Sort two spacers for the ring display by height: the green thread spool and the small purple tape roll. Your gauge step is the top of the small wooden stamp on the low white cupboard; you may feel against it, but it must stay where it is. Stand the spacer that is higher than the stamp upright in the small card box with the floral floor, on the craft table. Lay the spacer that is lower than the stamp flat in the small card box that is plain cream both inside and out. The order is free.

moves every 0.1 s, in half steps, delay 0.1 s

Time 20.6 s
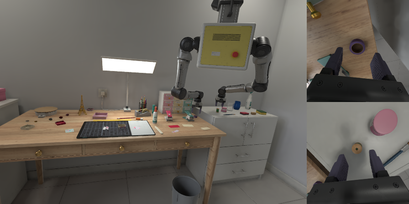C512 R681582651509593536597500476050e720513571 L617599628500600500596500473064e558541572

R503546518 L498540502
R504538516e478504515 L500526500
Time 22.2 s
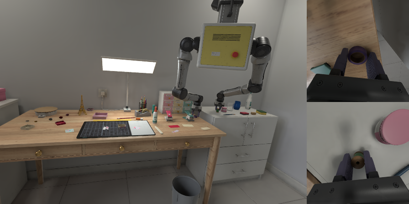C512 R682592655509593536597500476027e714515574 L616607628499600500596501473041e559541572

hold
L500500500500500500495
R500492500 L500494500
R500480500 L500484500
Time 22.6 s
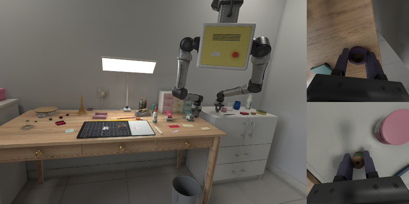C512 R682592655509593536597500476027e714515574 L616607628499600500596501473041e559541572

R502458498 L500464500
R504434494 L498442500
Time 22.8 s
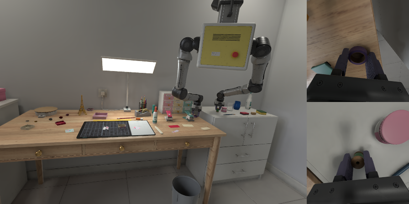C512 R681590655509593536597500476027e716514573 L616604628499600501596501473041e558541572

R511416480 L492422498
R519408465 L482410491
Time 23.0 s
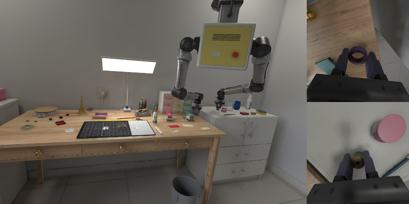C512 R682582654509593536597500476027e721512572 L616598628499600501596501473041e556541571

R528414445e575464460 L468406487498500498500
R534422431 L457408483
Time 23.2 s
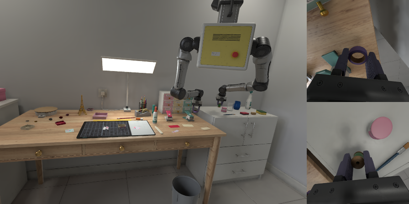C512 R684573650509593537597500476027e729508568 L614588627500600501596501473041e553541570

R538434419500502500500 L447412480
R541442413 L441418476e446494490
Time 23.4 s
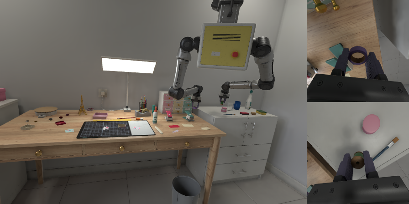C512 R688565643509593537597500476027e736505562 L609579625501600500596499473041e548541569

R543450409 L439426474
R545452409 L441436476
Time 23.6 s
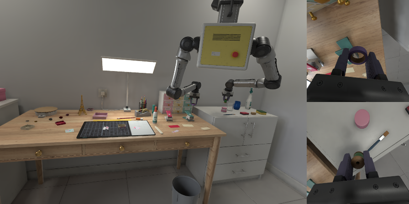C512 R692559634509592537597500476027e743501555 L603570623501600500596499473041e542540568

R547456407498502500500 L453450483
R547456407 L468468487
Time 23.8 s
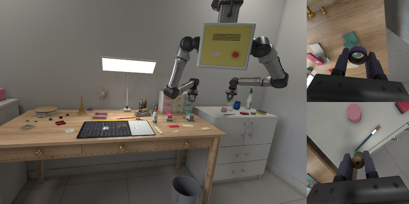C512 R696554624509593537597500476027e749498547 L597564620501600500596499473041e538540566

R545456407500502500500 L482482493
R545456407e551436417
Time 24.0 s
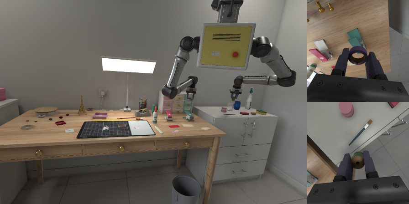C512 R701549615509593537597500475027e754493538 L594561619500600500596500473041e536539566

R545456409
R541460417
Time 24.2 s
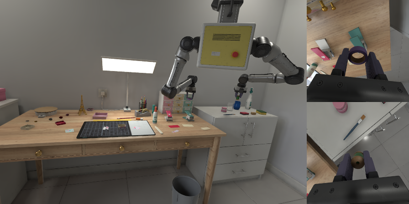C512 R706545606510592537597500475027e759485530 L594561619500600500596500473041e536540566

R532468433500502500500 L500500500500498500500
R521478455
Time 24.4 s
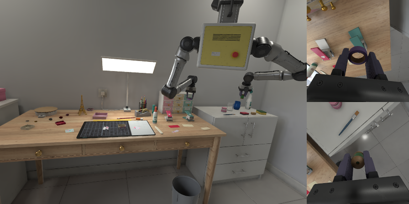C512 R710541597510593537597500474027e762479523 L594561619500600500596500473041e536540566

R513488476
hold
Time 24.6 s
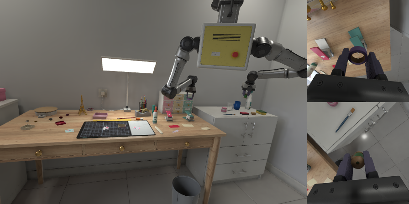C512 R712539593510592537596500474027e763476519 L594561619500600500597500474041e536540566

hold
hold
